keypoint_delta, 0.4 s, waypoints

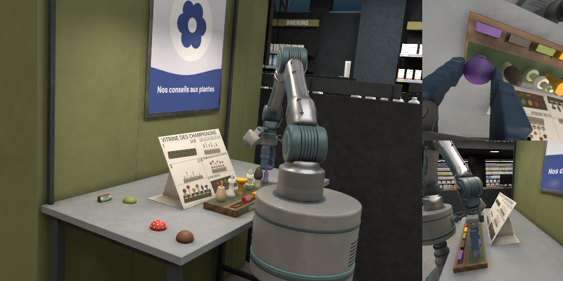R 277 456 1995, -6 100 -8, -56 -10 -83, 54. Base. Camera 569, 1 17 98, 100 -7 0

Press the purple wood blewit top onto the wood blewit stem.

R498500498495499492506501509 B500500500
